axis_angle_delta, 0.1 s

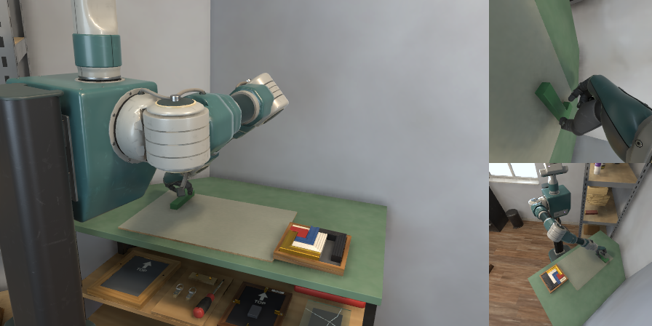R 533 247 897, 60 15 -78, -24 97 0, 23, tips 15 21 124, 15 73 125, 6 44 74, -10 40 66, -21 39 59. Base. Camera -389 -577 1428, 80 50 -33, 54 -84 3

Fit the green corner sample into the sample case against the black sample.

position: 0.0 -0.1 0.0; gripper: 2.3; thumb: 0.0 0.0 0.0; index: 0.0 0.0 0.0; middle: 0.0 -0.1 0.0; ring: 0.0 0.0 0.0; little: 0.0 0.0 0.0
base: 0.0 0.0 0.0
